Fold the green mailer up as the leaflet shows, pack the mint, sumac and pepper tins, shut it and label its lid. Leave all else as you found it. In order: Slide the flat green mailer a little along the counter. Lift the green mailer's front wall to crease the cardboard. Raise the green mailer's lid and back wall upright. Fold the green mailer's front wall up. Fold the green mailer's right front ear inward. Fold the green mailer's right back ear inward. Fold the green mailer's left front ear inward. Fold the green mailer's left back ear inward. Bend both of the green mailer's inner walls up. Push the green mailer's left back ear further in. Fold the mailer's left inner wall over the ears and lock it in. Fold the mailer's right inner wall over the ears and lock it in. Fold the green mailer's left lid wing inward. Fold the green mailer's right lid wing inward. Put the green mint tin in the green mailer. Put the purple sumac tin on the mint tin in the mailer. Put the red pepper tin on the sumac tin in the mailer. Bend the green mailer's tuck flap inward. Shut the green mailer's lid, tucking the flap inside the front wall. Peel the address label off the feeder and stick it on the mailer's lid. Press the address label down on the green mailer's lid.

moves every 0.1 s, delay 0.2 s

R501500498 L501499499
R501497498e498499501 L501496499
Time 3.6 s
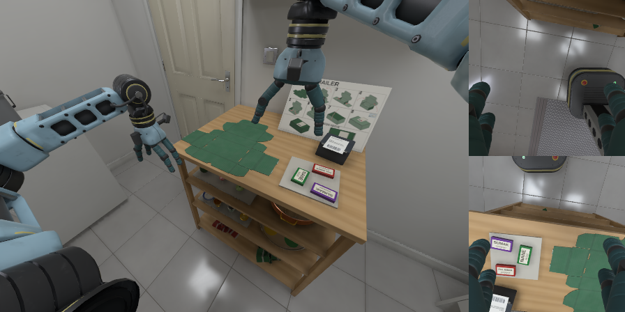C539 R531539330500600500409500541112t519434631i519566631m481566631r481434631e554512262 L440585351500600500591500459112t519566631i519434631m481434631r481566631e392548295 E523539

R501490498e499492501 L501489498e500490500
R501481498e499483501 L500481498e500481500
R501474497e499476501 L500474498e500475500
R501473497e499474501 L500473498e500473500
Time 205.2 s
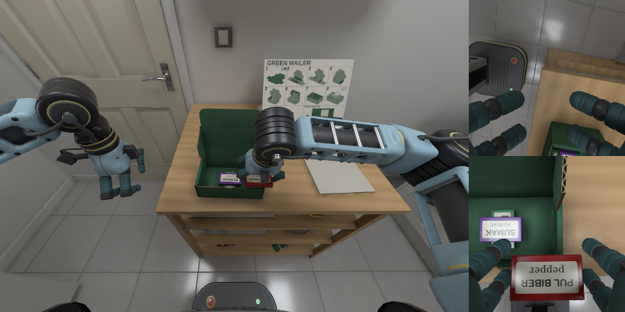C547 R517593320503593536600499494072t519456631i519544631m481545631r481454631e590553295 L437587309499600500484500599038t519527611i519473612m481473611r481527612e378548263 E500547

R468527537513500501500
R482533529510499500500
R493534518
R499528508r500519499
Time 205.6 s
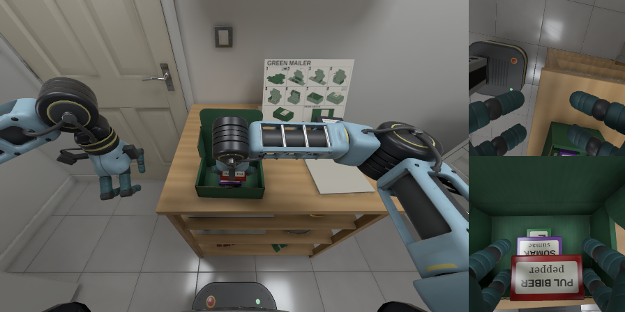C547 R501598330503589545600499494072t519456631i519544631m481545631r481454631e575554301 L437587309499600500484500599038t519527611i519473612m481473611r481527612e379548263 E500547

R501521503
R501516501m500481498
R501512500
R501508499500500501500r500520499
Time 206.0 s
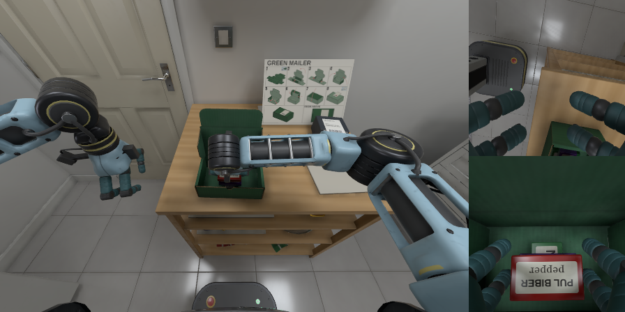C547 R498608335503587550600499494072t519456631i519544631m481545631r481455631e573558301 L437587309500600500484500599038t519527611i519473612m481473611r481527612e378548263 E500547

Rm500481498r500520498
hold
Rm500480499
Rr500521499
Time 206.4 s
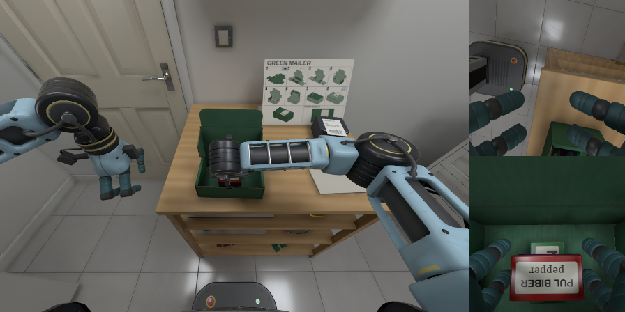C547 R498611335503587550600500495072t519456631i519544631m481545631r481455631e573560301 L437587309500600500484500599038t519527611i519473612m481473611r481527612e378548263 E500547

hold
Rm500479499
hold
R503499499
Rm500478499
Rr500522499
hold
Rm500478499
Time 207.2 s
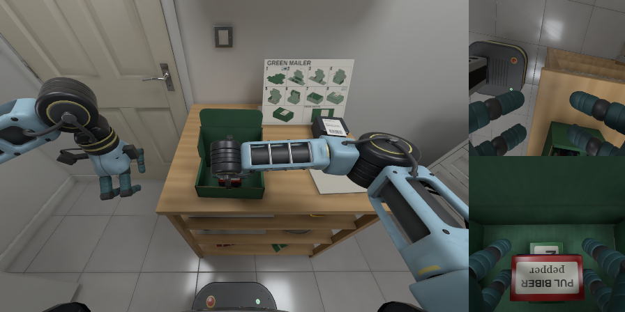C547 R499611335503587550600500495072t519456631i519544631m481545631r481455631e573560300 L437587309500600500484500599038t519527611i519473612m481473611r481527612e378548263 E500547

Rr500522498
Rm500477499r500523498
Rt500490500i500510500m500487502r500512502
Rm500489502r500510502
Rm500491502r500509502
R501500499m500492501r500508501
Rm500494501r500506501
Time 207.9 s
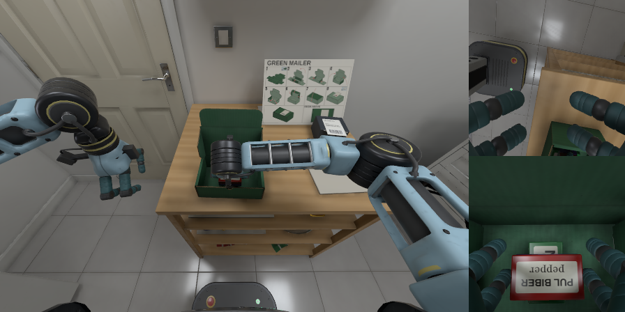C547 R499611335503587550600500495085t519449631i519550632m481546632r481454632e573560301 L437587309500600500484500599038t519527611i519473612m481473611r481527612e378548263 E500547

Rm500495501r500505501
Rm500497501r500503501
Rm500498500r500502500
Rm500499500r500501500
Rm500501499r500499499
R501496499m500502499r500498499
R501489499m500503499r500497499
R501482499m500505499r500496499
R501478499m500505499r500495499
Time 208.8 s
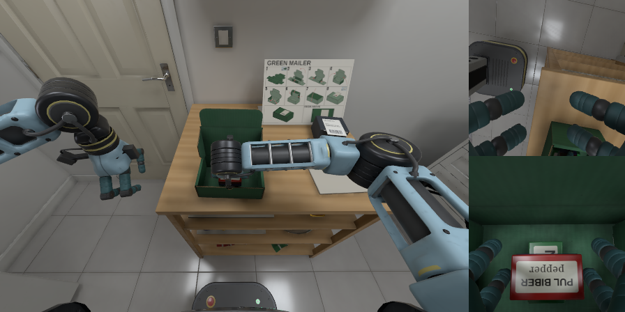C547 R499611335503587550600500495091t519446631i519553631m481548632r481452632e573560300 L437587309500600500484500599038t519527611i519473612m481473611r481527612e378548263 E500547

R502473493499500500500
R505465483496500500500m500503500
R512464472493500500500
R524470465490500500500m500501500
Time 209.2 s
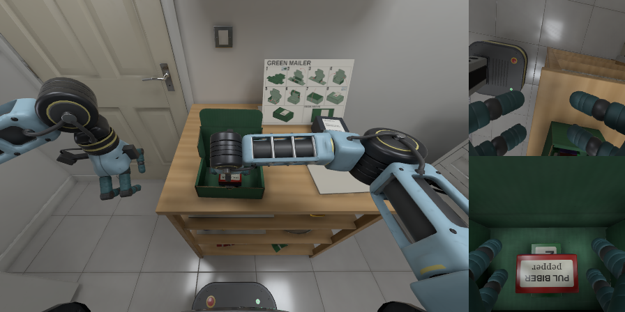C547 R499605335503587550600500495091t519446631i519553631m481552631r481448631e574557301 L437587309500600500484500599038t519527611i519473612m481473611r481527612e378548263 E500547

R537480466490500500500
R548488472491500500500
R554493479492500500500
R558495485493501499500
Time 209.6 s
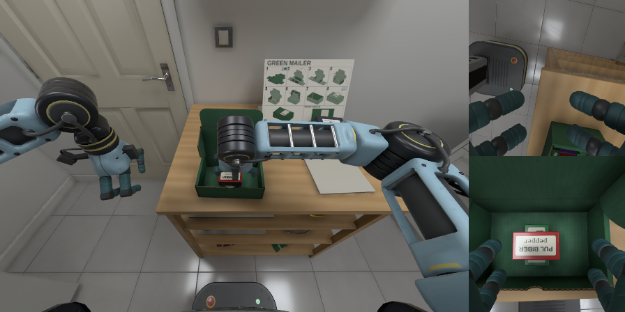C547 R505595325502591542600500495091t519446631i519554631m481554631r481447631e580553299 L437587309500600500484500599038t519527611i519473612m481473611r481527612e379548263 E500547

R550497490
R533498494
hold
hold
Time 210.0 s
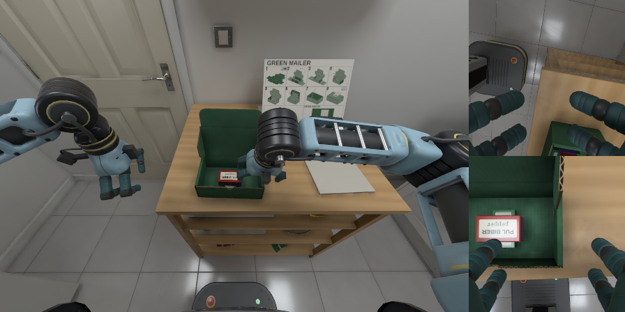C547 R522593319501593536600501495091t519446631i519554631m481554631r481447631e596553292 L437587309500600500484500599038t519527611i519473612m481473611r481527612e378548263 E500547

hold
hold
hold
R502500501 B499501499
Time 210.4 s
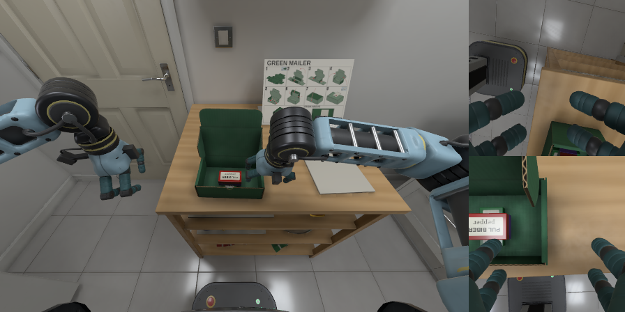C547 R525593319502594535600500494091t519446631i519554631m481554631r481447631e599553290 L437587309500600500484500599038t519527611i519473612m481473611r481527612e378548263 E500547

R503500503500499500500 B497504497
R504500506 B495507496
R504499507500499500500 B493509495
R505499509500498500500 B492510494
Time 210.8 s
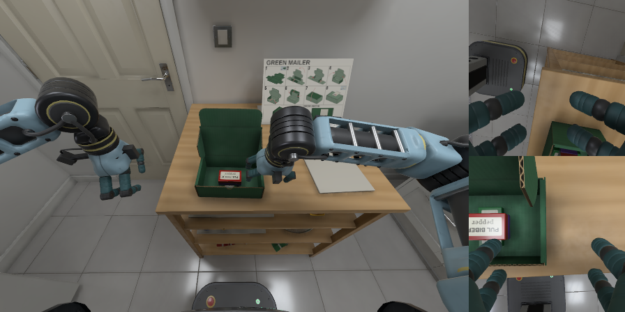C547 R526593319502594534600500495091t519446631i519554631m481554631r481447631e599553290 L437587309499600500484500599038t519527611i519473612m481473611r481527612e378548262 E500547

R507499510 B492510493
R508500511500498500500 B492510493
R508500511 B493509494
R506500509500499500500 B494507495
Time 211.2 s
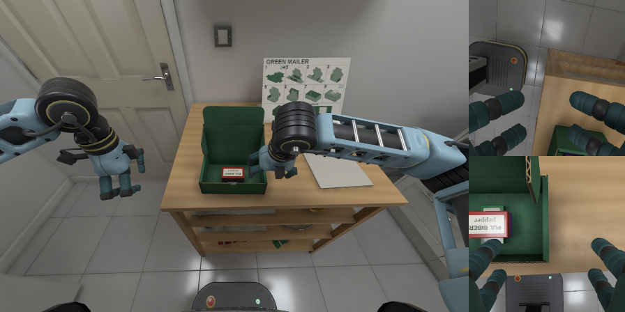C547 R528593323502594534600500497091t519446631i519554631m481554631r481447631e601553289 L437587309500600500484500599038t519527611i519473612m481473611r481527612e379548263 E500547

R505499507 B496505497
hold
hold
hold
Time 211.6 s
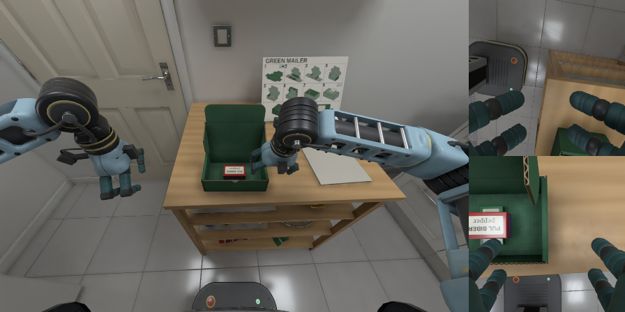C547 R530593326501594534600500498091t519446631i519554631m481554631r481447631e602554288 L437587309500600500484500599038t519527611i519473612m481473611r481527612e379548263 E500547

R501500499
hold
hold
hold
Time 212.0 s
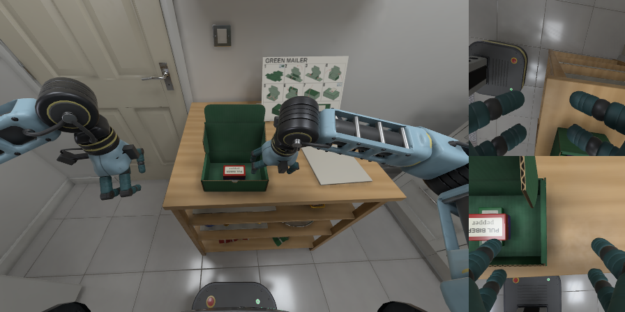C547 R530593326501594534600500498091t519446631i519554631m481554631r481447631e602554287 L437587309499600500484500599038t519527611i519473612m481473611r481527612e378548263 E500547

hold
R504500500493513507500t500508500i500493500m500492500r500508500 L516491508505502501500t500499500i500501500m500501500r500499500
R507501500486526514500t500511500i500489500m500489500r500512500 L531483516510503501500t500497498i500504498m500504498r500496498
R511502501480536520500t500511500i500489500m500489500r500512500 L544477522514505501500t500499499i500502499m500502499r500498499
R512502502478539522500t500509500i500490500m500490500r500505500 L549476525516505501500t500497499i500504498m500504498r500496498
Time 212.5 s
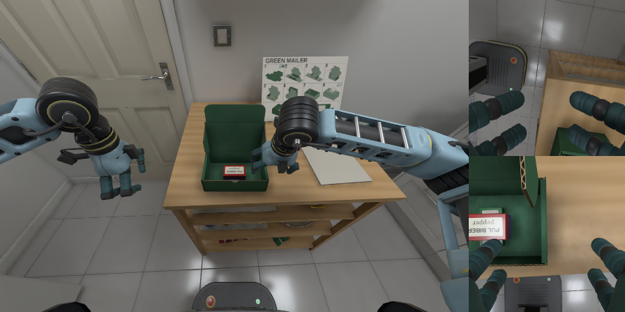C547 R530593326501595533600501495088t519448631i519553631m481553631r481448631e602554287 L438587310499600501484499599038t519527611i519473612m481473611r481527612e379548264 E500547

R512502501478540523500i500491500m500491500r500509500 L550475525516505501500t500501500i500498500m500498500r500501500
R512502500478540523500i500497500m500497500r500504500 L549474525517505501500
R511502500478541523500t500507499i500490499m500489499r500512499 L549475525517506501500i500498501m500498501
R512502500478541523500t500516497i500478496m500477496r500523496 L549475525517506501500e534481531
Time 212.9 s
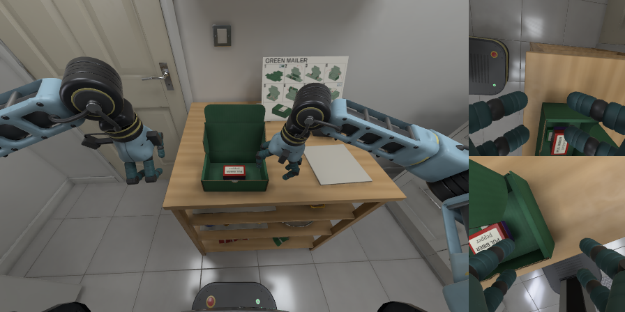C547 R533594326487598513586517453063t519460631i519540631m481540631r481459631e605557284 L452579318498598517490482598033t519525610i519476610m481476610r481524610e386543276 E500547

R512502500477541523500t500499500i500501500m500501500r500499500 L549475525517506501500
R512503500477540523500 L548475526516505501500
R511503500478540523500 L546475528516505500500
R510504501479538521500 L544475531515504500500
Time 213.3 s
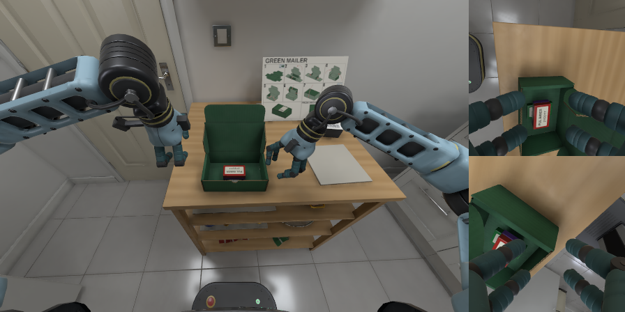C547 R536595326464593500550519415039t519471630i519526630m481526630r481474630e612561277 L468571326499594535496465594036t519526610i519474611m481474611r481526610e398538287 E500547

R504508509484529516500 L538476537512503500500
R498513517490518510500 L533477542509502500500
R491519524495509505500 L529479547507501500500
R486522525 L526481548507501499500
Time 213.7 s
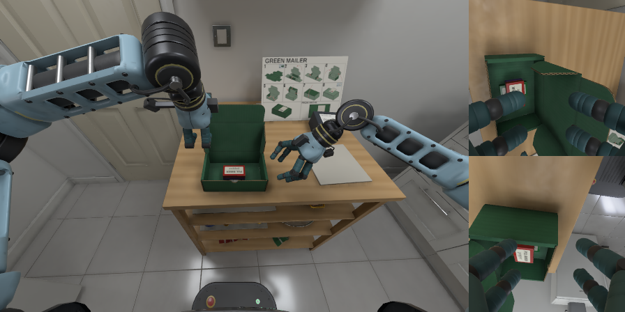C547 R538596327442582500507504400059t519462631i519538631m481538631r481463631e617563268 L483563337500587549501451587036t519526610i519474611m481474611r481526610e410533294 E500547

R488517518 L523487545507500499500
L520494538506500499500
L513498525
hold
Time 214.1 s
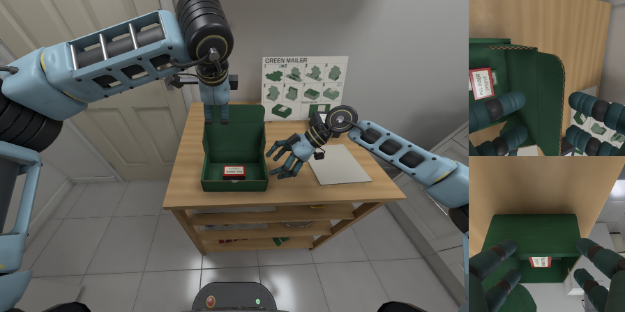C547 R536602335438579500499499400060t519462631i519538631m481538631r481463631e614567272 L493557352500584554501446584036t519526610i519474611m481474611r481526610e422530298 E500547

hold
hold
L498500500501500500500
hold
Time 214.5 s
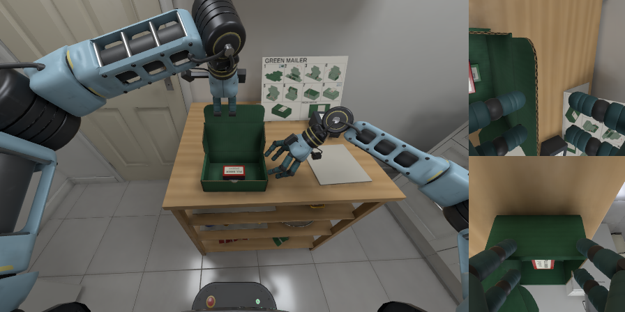C547 R535603336439579501498500400060t519462631i519538631m481538631r481463631e613567273 L496556358501582557501443582036t519526610i519474611m481474611r481526610e427530299 E500547

hold
hold
R498499499
hold
hold
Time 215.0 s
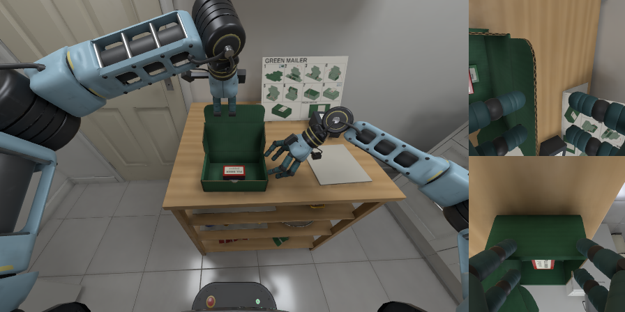C547 R535603336439579501499500400060t519462631i519538631m481538631r481463631e613567273 L496556359501582557501443582036t519526610i519474611m481474611r481526610e427530299 E500547

hold
R497504499 L499505498
R495508498500500501500 L499511498
R495511498 L499517498
R497511499 L499519499
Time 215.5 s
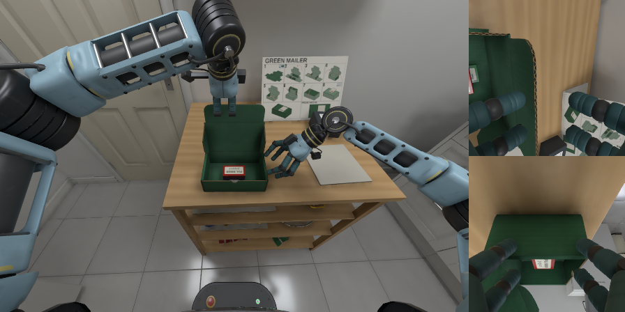C547 R535603336439579501499500400060t519462631i519538631m481538631r481463631e613567273 L496557359501582557501443582036t519526610i519474611m481474611r481526610e427530299 E500547

R498510499 L498519499
R499510499 L498517498
L498513498
hold
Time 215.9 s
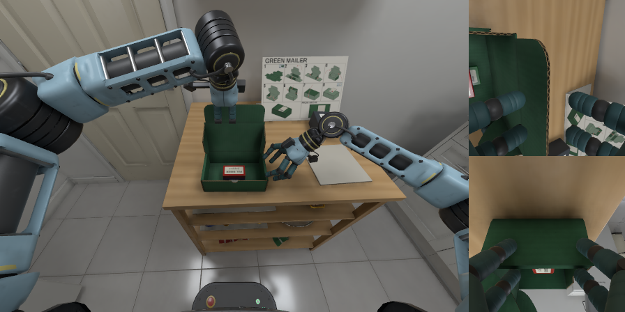C547 R533606336438578501499500400060t519462631i519538631m481538631r481463631e613569273 L496563358501582558501442582036t519526610i519474611m481474611r481526610e426533300 E500547

hold
R499508499500500498500
R499508499
hold
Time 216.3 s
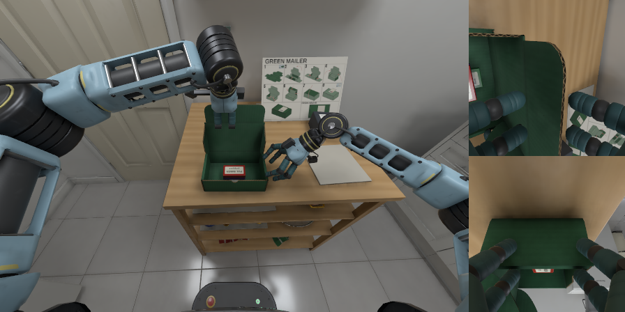C547 R534607336437578501498500400060t519462631i519538631m481538631r481462631e613569274 L496566359501582558501442582036t519526610i519474611m481474611r481526610e425535301 E500547

hold
Rm500501501r500500501
L500499501
hold
L500500501
Rm500501502 L500500501
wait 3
Rm500502501 Lt500496499i500503498m500503498r500497499
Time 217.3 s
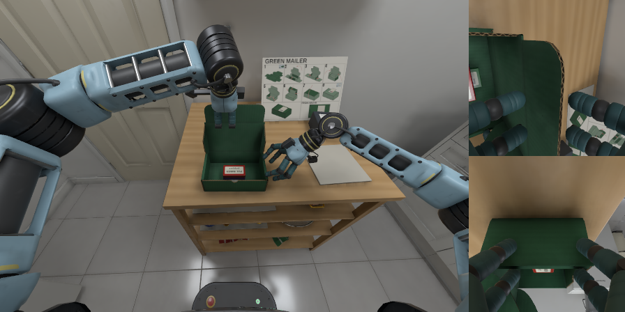C547 R534607336437578501498500400060t519462631i519538631m481538631r481462631e613569274 L496566359501582557501443582036t519526610i519474611m481474611r481526610e426535301 E500547

hold
Lr500497499
Lt500495499i500504499m500504499r500496499
Lt500495500i500505500m500505500r500494500
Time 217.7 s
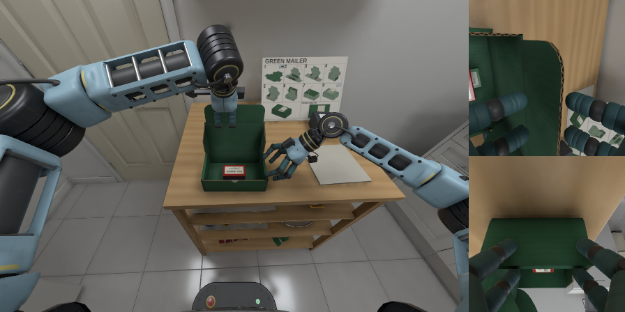C547 R534607336437577501499500400060t519462631i519538631m481538631r481462631e613569274 L496566359501582557501443582031t519523609i519476609m481476609r481524610e426535301 E500547

Lt500495500i500505500m500505500r500495500
Lt500495500i500505500m500505500r500495500
Lt500495500i500505500m500505500r500495500
Lt500495500i500505500m500505500r500495500
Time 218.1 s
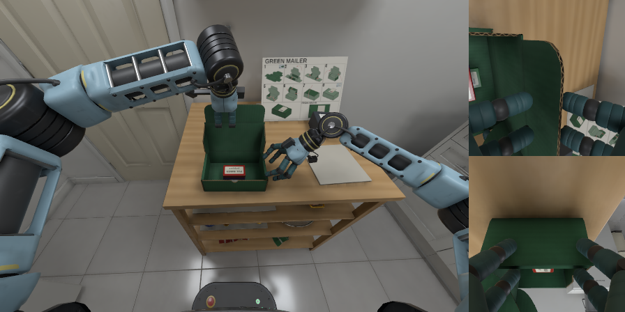C547 R534607336437577501499500400060t519462631i519538631m481538631r481462631e613569274 L496566359501582557501443582020t519517609i519481609m481481609r481518609e426535301 E500547

Lt500495500i500505500m500505500r500495500
Rm500503501 Lt500495500i500505500m500505500r500495500
Lt500495500i500505500m500505500r500495500
Lt500495500i500505500m500505500r500495500
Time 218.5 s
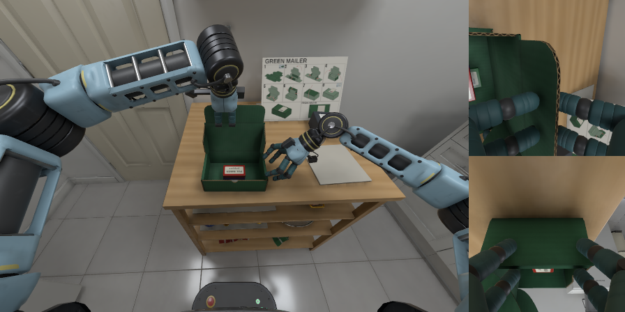C547 R534607336437577501499500400060t519462631i519538631m481538631r481462631e613569274 L496566359501582557501443582008t519511609i519487609m481487609r481513609e426535301 E500547

Lt500500499i500501500m500499500r500495500
Lt500498498i500503498m500503498r500498498
Lt500495495i500507494m500507494r500494494
Lt500492494i500512491m500511491r500491491
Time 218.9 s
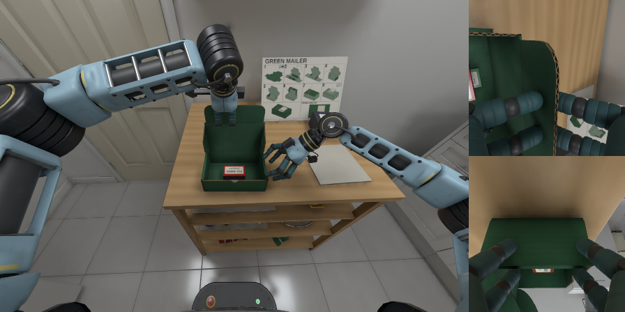C547 R534607336437577501499500400060t519462631i519538631m481538631r481462631e613569274 L496566359501582557501443582004t519509610i519489610m481488610r481509610e426534301 E500547

Lt500492494i500512491m500512491r500490491
Lm500511493r500491493
Rm500503500 Lm500510494
Li500510493
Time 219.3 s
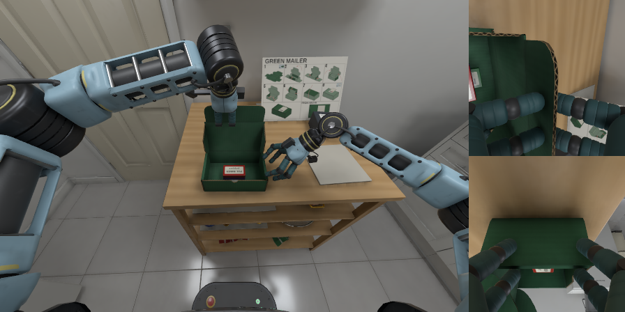C547 R534607336437577501499500400060t519462631i519538631m481538631r481462631e613569274 L496566359501582557501443582001t519507608i519490608m481491607r481507608e426535301 E500547

hold
hold
Rr500499501
hold
Rm500503501
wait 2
Rr500498500
hold
L499500495505500500500
L499502486512500500500
L499506478518500500500e483498494
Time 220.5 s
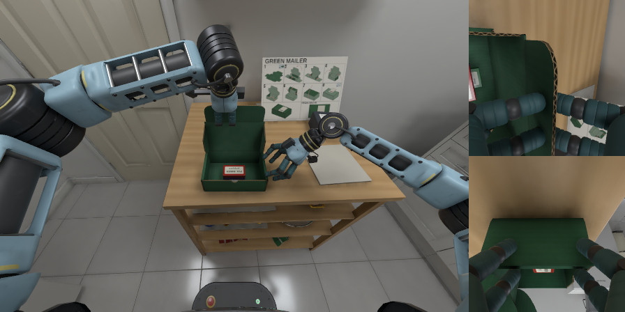C547 R534607336437578501498500400060t519462631i519538631m481538631r481462631e613569274 L496566359501582557501443582000t519507608i519491607m481491607r481507608e426535301 E500547

Re500498501 L499510475522500500500i500509495m500508495r500491492
L499515477523500500500
L499520482523500500500
L499524488523501500500
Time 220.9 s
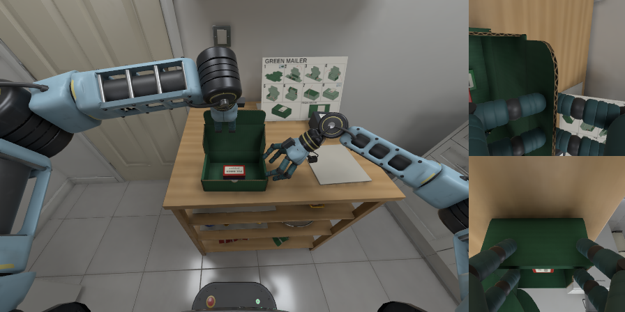C547 R533607336437578501498500400060t519462631i519538631m481537631r481462631e613569274 L496566354501571570501430571000t519507608i519492607m481492607r481507608e421534300 E500547

Rm500505502 L499526492523501500500
Rr500500501 L499527496523501500500
Rm500506502 L500527498522500500500e509511506
L499528501520500500500t500495498r500493496e513509506
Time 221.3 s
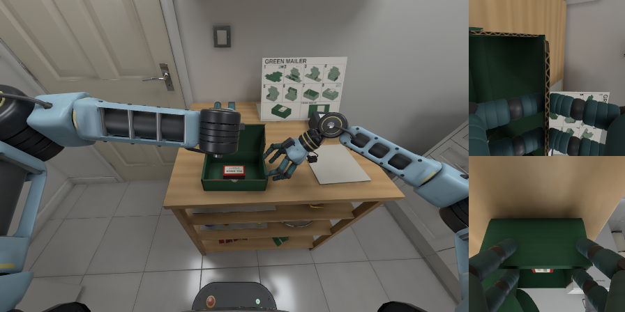C547 R533607337437578501498500400060t519462631i519538631m481537631r481461631e613568275 L496571349501550586501414550000t519506606i519492607m481492607r481506606e419536300 E500547

Rm500505501 L500530505519500500500e518505507
L499527507515501500500i500509492m500509493e518500505
Rm500506500r500500499 L499520506i500511490m500510491e513498503
Rr500500499 Li500512488m500512488r500493496
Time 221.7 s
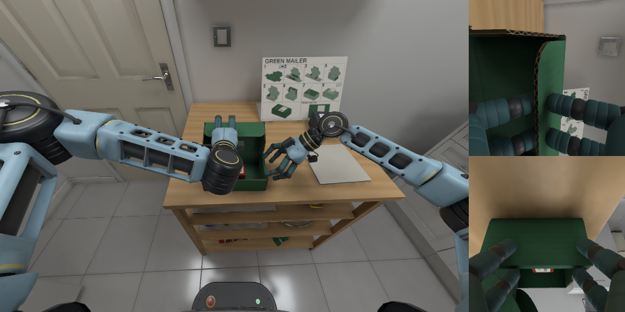C547 R534606337437578501498500400060t519462631i519538631m481537632r481461631e613568275 L496578350501528596500404528000t519506607i519491610m481491610r481506606e423539302 E500547

Rr500501500
Rm500506501r500500501
Rr500500501 Lt500495499i500513486m500513486r500493497
hold
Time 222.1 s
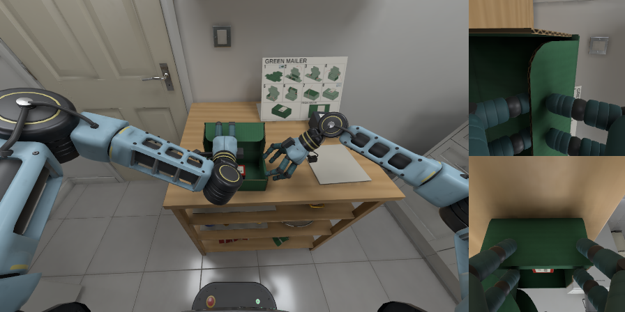C547 R534607337437578501498499400060t519462631i519538631m481537631r481462631e613568275 L496581351502519598500402519001t519507606i519489612m481489611r481507606e426538302 E500547

Rm500507501 Lr500494498
hold
Lt500495500i500514485m500513485r500494499
L499505501t500497500i500511489m500511489r500496499
L500501499494500500500t500499500i500504497m500504497r500499500e499491498
L500496497490500500500t500501500i500499500m500499500r500501500e498482495
Rm500507500 L500491495488500500500t500503500i500496500m500496500r500503500e495478493
L500488494487500500500t500505500i500494499m500494499r500505500e492481492
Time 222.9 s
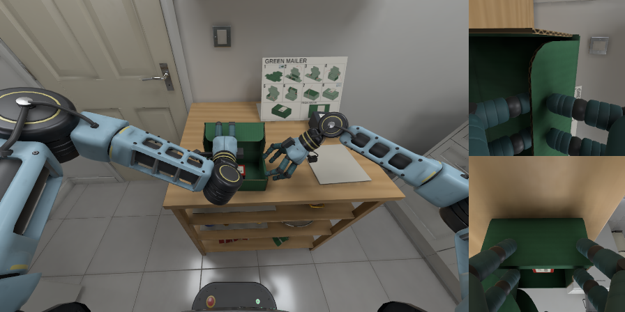C547 R534606337437578501498500400060t519462631i519538631m481538631r481462631e613568275 L496581351502520598500402520002t519507606i519489612m481489611r481507606e427537302 E500547

L499486494486500500500t500516502i500485498m500485498r500517502e489484492
L499485496485500500500t500516502i500488498m500488498r500519502
L499484497485500500500t500514502r500518502
L500484496485500500500t500504501i500498499m500498499r500512502
